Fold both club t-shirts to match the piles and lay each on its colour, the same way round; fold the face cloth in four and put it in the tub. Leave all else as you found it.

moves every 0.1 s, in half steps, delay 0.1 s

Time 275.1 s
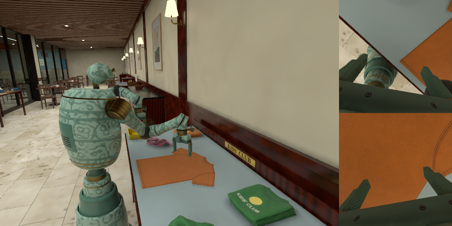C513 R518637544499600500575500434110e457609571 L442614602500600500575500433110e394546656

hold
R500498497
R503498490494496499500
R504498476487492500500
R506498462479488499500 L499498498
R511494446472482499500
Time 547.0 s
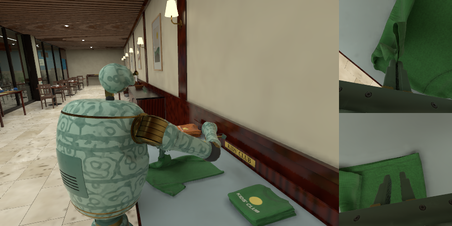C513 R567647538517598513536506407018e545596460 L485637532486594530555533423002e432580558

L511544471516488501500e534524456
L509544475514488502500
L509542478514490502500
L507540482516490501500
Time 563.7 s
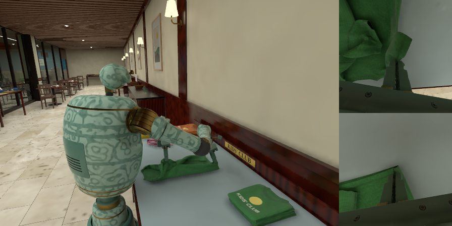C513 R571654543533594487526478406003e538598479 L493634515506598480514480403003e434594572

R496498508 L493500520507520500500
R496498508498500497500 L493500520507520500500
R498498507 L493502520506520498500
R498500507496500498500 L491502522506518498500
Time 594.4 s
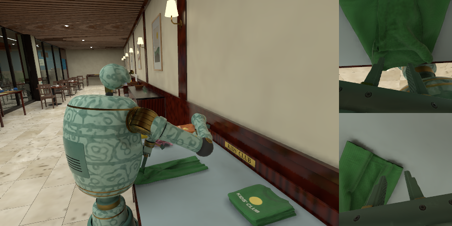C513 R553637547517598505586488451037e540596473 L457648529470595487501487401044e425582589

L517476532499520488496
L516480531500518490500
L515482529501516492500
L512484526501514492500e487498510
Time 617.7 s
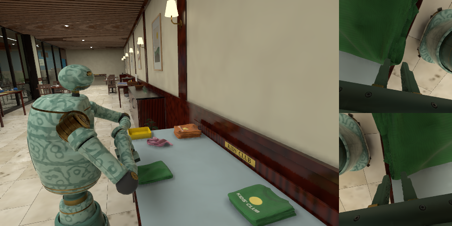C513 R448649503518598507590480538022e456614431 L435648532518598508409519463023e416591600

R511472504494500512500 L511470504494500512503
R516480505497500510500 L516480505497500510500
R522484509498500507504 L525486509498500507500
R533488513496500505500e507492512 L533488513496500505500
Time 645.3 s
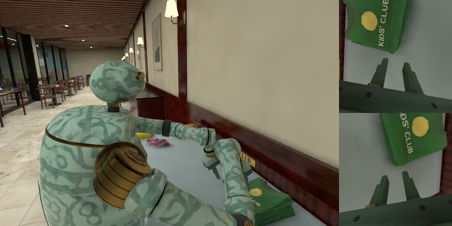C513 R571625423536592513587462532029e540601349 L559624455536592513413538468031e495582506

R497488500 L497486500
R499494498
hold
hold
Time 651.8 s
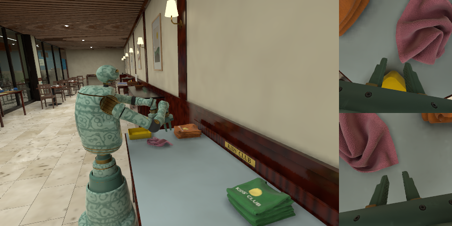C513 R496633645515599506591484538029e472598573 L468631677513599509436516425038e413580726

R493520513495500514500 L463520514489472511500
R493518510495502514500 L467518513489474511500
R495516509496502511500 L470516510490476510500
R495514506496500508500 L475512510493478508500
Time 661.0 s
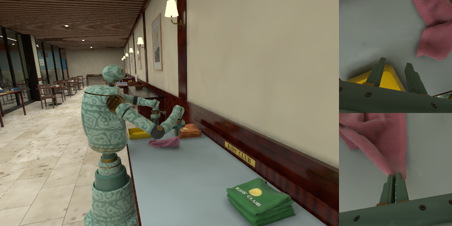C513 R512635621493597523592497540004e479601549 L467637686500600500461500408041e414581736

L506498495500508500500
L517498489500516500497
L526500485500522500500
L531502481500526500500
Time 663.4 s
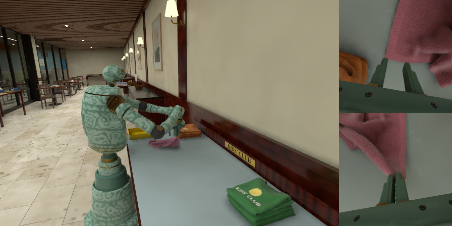C513 R512635621493597523592497540004e479601549 L503651666499600500404499471032e438589697

L510540503498504507500
L504540502498502504500
L501534502498500501500
L500518500498500501500
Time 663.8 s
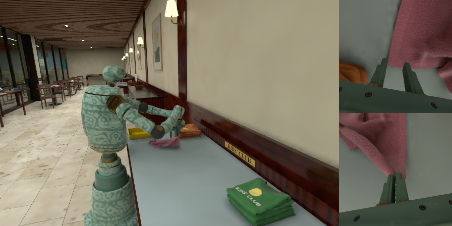C513 R512635621493597523592497540004e479601549 L505660667494600498404494474032e440590689

hold
hold
hold
hold
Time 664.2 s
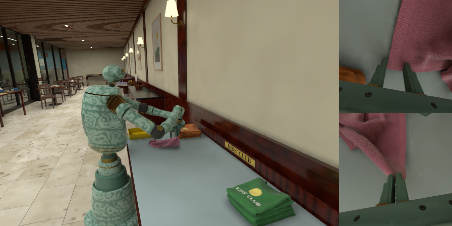C513 R512635621493597523592497540004e479601549 L505662667494600497404493474032e440590686

L498502501
L498504501
L498506501
L499506498
L499506498
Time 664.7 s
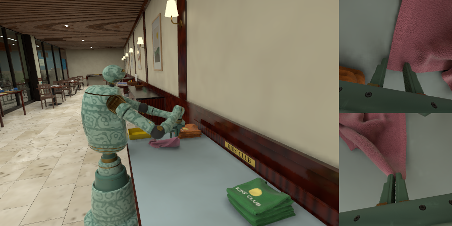C513 R512635621493597523592497540004e479601549 L505663667494600497404493474032e440591686

L499506498
hold
hold
hold
hold
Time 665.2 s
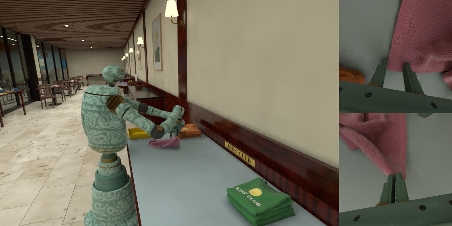C513 R512635621493597523592497540004e479601549 L505663667494600498404494474032e440591685

hold
L497504500500500500493
L494504499
L494504499500500500493
L492504499
L492506499500500503496
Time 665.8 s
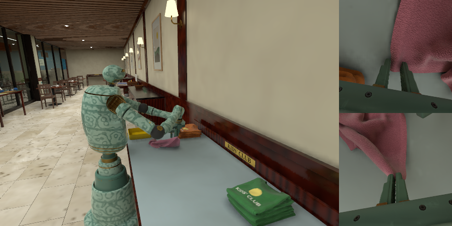C513 R512635621493597523592497540004e479601549 L505663667495600498404494474021e440591687

hold
L493504498500500500495
L492506499
L492504499500500500497
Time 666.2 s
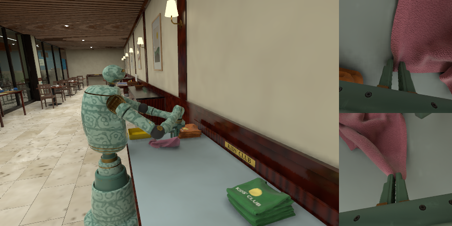C513 R512635621493597523592497540004e479601549 L504663666494600498404494474012e440592688

L492504499
L492506499500500503497
hold
L494506499500500500500
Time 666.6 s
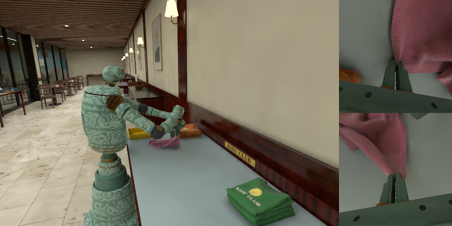C513 R512635621493597523592497540004e479601549 L503663666494600498404494474005e439592689

L493504498
L492506499
L494506499500500500490
hold
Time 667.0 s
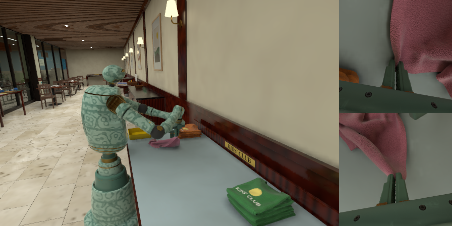C513 R512635621493597523592497540004e479601549 L503663666494600498404494474005e438593690

hold
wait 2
R500498500497500500500 L496494501
R499496498 L496484501
R497494500496502498500 L497472500
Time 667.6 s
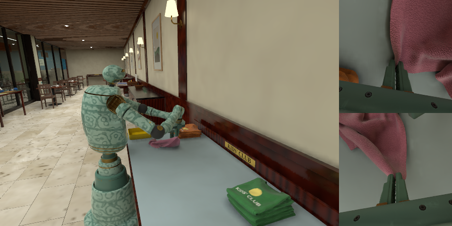C513 R512635621493597522592498540004e479601549 L502663666494600498404494474004e438593691

R498494497493502498500 L496464498502498499500
R498492497493502498500 L493460498
R495490496494504499500 L489458499500498497500
R492488496494504499500 L487454503500498497500
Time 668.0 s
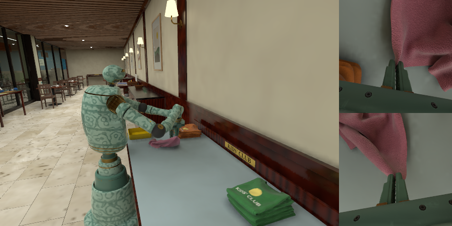C513 R511634621494598519592498539004e481600549 L501655666495600499404495473004e438592695

R492486493493504498500 L484450502500496497500
R491484492492504499500 L481450502500496497500
R491482492492504499500 L478450501502496496500
R490482493492504499500 L480448503
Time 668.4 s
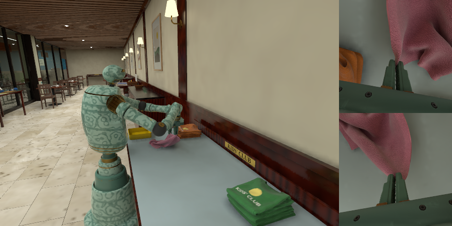C513 R510631619496599513593499536004e482597549 L498645666498600499404498471004e436589703

R488480494493504498500 L480448503
R490480493492504499500 L478450501
R490480493492504499500 L480450500
R487480493492504499500 L481454502
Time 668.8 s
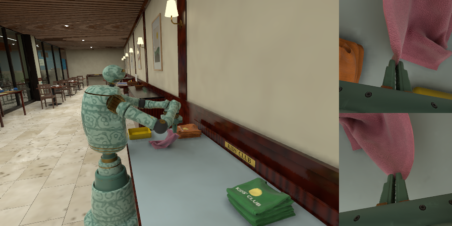C513 R508627618497600508594500533004e484592548 L493634667499600500404499471004e435585710

R487482493493504498500 L480458500
R490482493493502498500 L483462501
R490484493493502498500 L484466499
R491486495494502499500 L487470500
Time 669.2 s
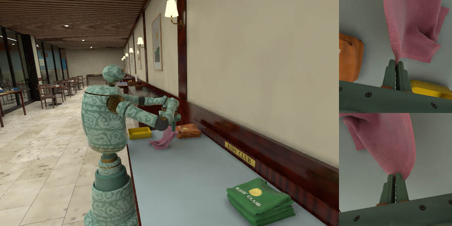C513 R505623616499600503595500531004e486587548 L490626667499600500404499471004e435579714

R492488496494502499500 L488476501
R495492496497502500500 L493484500
hold
hold
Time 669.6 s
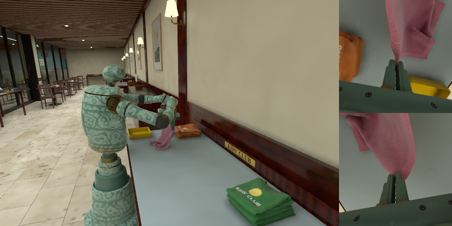C513 R504621616500600500596500529004e488584548 L488621667499600500404499471004e435576716

hold
hold
R497486500 L497486500500498497500
R493474498500500497500 L494472499
R492462496502500496500 L493458500499500496500
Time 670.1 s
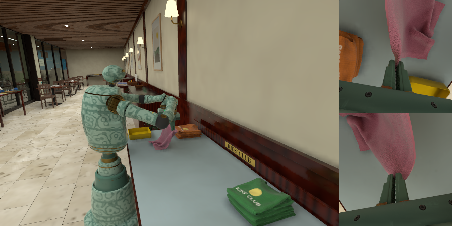C513 R504621616500600500596500529004e488583547 L488621667499600500404500470004e435575716

R492454496502500496500e506474495 L491452502501500494500
R494446495502500496500 L491444502
R494444495 L493440500502500496500
R494440495502500496500 L493436500501500494500
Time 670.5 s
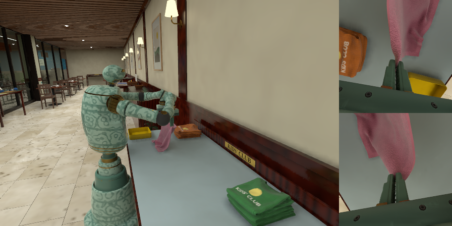C513 R503612615503600501595497530004e489577546 L486611668503600501405503470004e434568719

R495436496501500494500 L494434502502500493500
R496436495501500494500 L495434504501498494500
R496438495502500496500 L497436502502500496500
R499442496502500496500 L497442502502500496500
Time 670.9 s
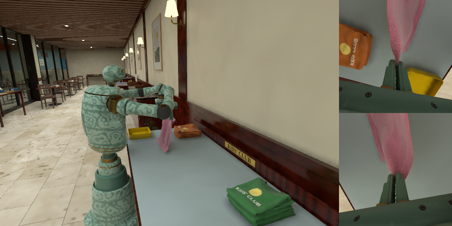C513 R502599614507600502595493529004e491567545 L485597668507600502405507470004e434558720

R499446496 L497448500502500496500
R498456497500500497500 L497456502501500494500
R499464498500500497500 L498464501
R499480498 L498480501e498496501
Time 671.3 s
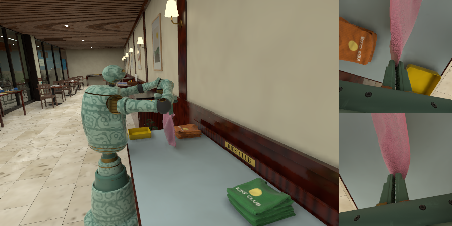C513 R502588613509600503595490529004e491558544 L485587669510599503405510470004e433550721

hold
R500500500
hold
hold
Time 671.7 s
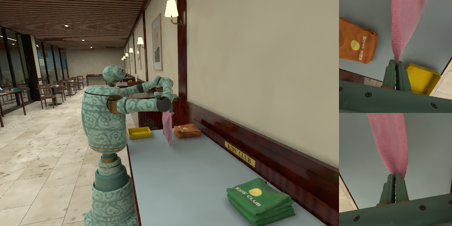C513 R502585613510599503595490529004e491556544 L485584669510599503405511470004e433549720

hold
hold
hold
hold
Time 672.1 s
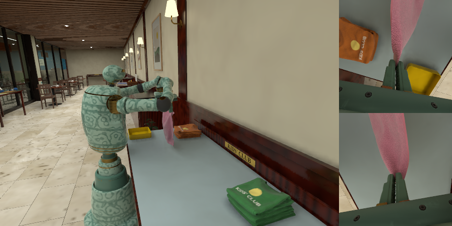C513 R502585613510599503595490529004e491556544 L485584669510599503405511470004e433549720

hold
hold
hold
hold
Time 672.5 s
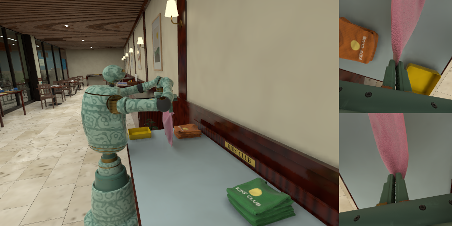C513 R502585613510599503595490529004e491556544 L485584669510599503405511471004e433549720

hold
hold
hold
hold
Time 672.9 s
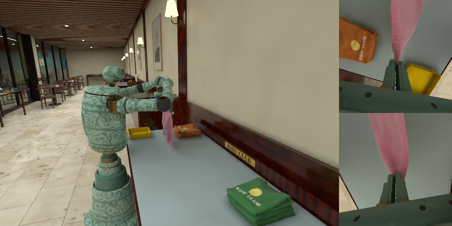C513 R502585613510599503595490529004e491556544 L485584669510599503405511470004e433549720

hold
hold
hold
hold
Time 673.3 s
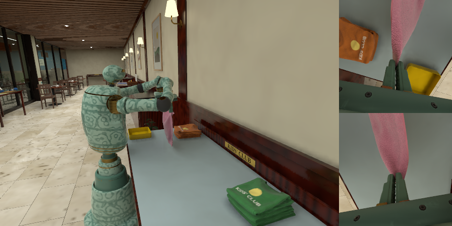C513 R502585613510599503595490529004e491556544 L485584669510599503405511470004e433549720

hold
hold
hold
hold
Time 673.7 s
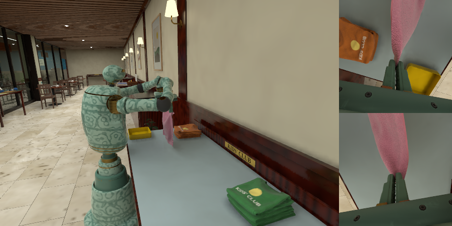C513 R502585613510599503595490529004e491556544 L485584669510599503405511470004e433549720

hold
hold
hold
hold
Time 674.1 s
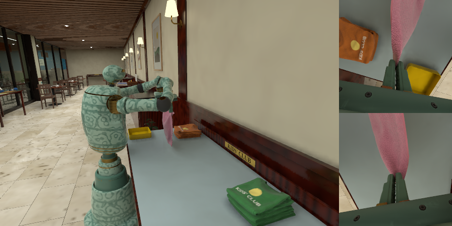C513 R502585613510599503595490529004e491556544 L485584669510599503405511470004e433549720

hold
hold
hold
hold
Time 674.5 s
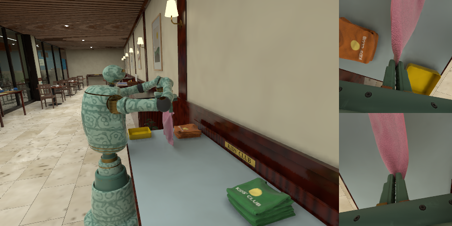C513 R502585613510599503595490529004e491556544 L485584669510599503405511470004e433549720

hold
hold
hold
hold
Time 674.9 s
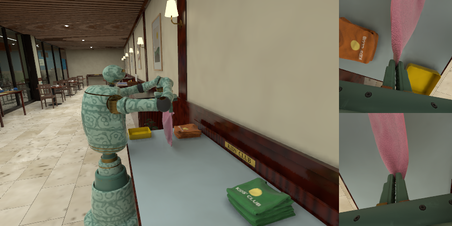C513 R502585613510599503595490529004e491556544 L485584669510599503405511470004e433549720

hold
hold
hold
hold
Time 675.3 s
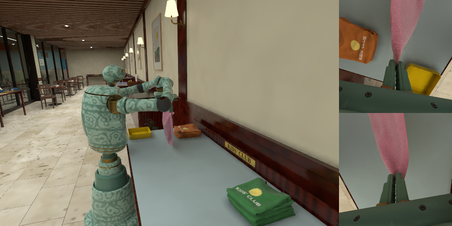C513 R502585613510599503595490529004e491556544 L485584669510599503405511470004e433549720

hold
hold
hold
hold
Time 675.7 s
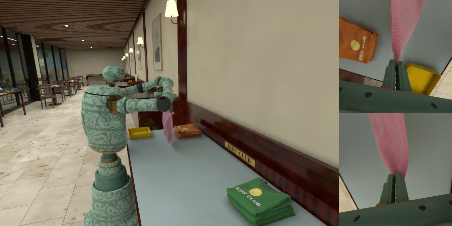C513 R502585613510599503595490529004e491556544 L485584669510599503405511470004e433549720

hold
hold
hold
R507508500502500496500 L506508505502500496500
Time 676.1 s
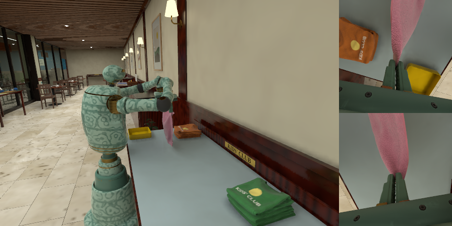C513 R502585613510599503595490529004e491556544 L485584669510599503405511470004e433549720

R516518498503500490500 L513518510504500492500
R516528498503500490500 L511528511504500489500
R508530497503500490500 L505532506504500489500
R495534494503500490500 L491536502502500493500
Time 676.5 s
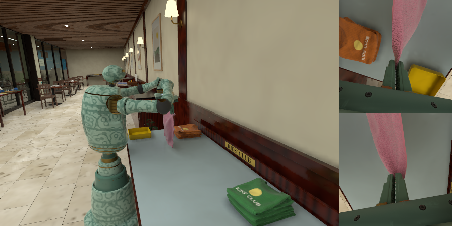C513 R504589613514599505594485529004e491560543 L487588670515599505406515471004e433552721

R482538493502500493500 L480538497501500494500
R471542492502500496500 L471542492502500496500
R466544488502500496500 L464544490502500496500
R461544485500500497500 L460544488
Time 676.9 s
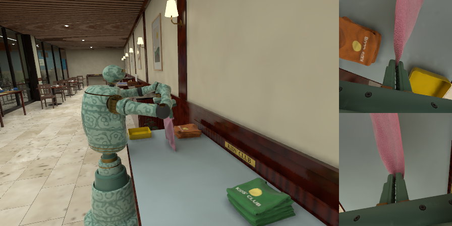C513 R502597612519598506594480529004e489566540 L484596670519598506406520471004e431558724

R456544486 L457544487
R453544485 L455544487e489532509
R453544485 L453544485
R453542485500500503500 L452542484500500503500
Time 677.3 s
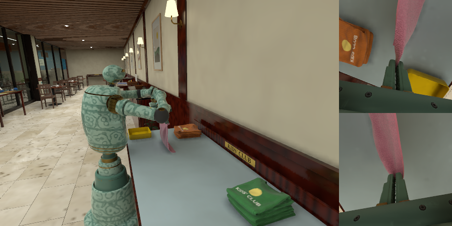C513 R493607609521598506593478529004e487572535 L475606667520598506407521471004e428564727

R453542485498500504500 L453544485
R455542487498500507500 L455542487499500506500
R456542486498500507500 L453542485498500507500
R456540486498500507500 L456540486498500507500
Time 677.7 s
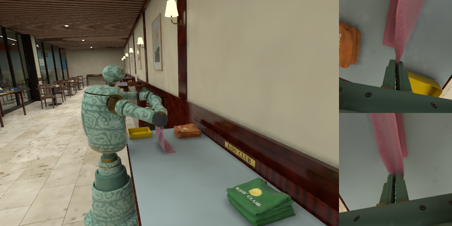C513 R483616606518598506594481529004e485577533 L465615665518598506406519471004e427570728

R457538487498500507500e488530491 L457538487498500507500
R463536488498500507500 L463536488498500507500
R466534488498500507500 L464534490498500507500
R470530490498500507500 L470530490498500507500e493530498
